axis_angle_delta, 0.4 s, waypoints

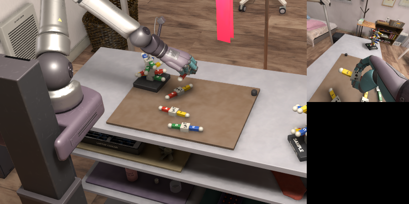R 521 -221 184, 45 -4 -89, -7 -100 1, 26, tips 15 25 124, 24 66 125, 7 66 125, -10 43 56, -22 42 51. Base. Camera -837 -837 1176, 69 40 -60, 42 -90 -12

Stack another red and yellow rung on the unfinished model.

position: 3.0 5.9 3.8; rotation: 0.01 0.00 1.00 28.5; gripper: 1.1; thumb: 0.1 1.8 -0.5; index: -0.1 -0.8 -0.2; middle: -0.1 -1.0 -0.3; ring: 0.0 0.0 0.0; little: 0.0 0.0 0.0
base: 0.0 0.0 0.0
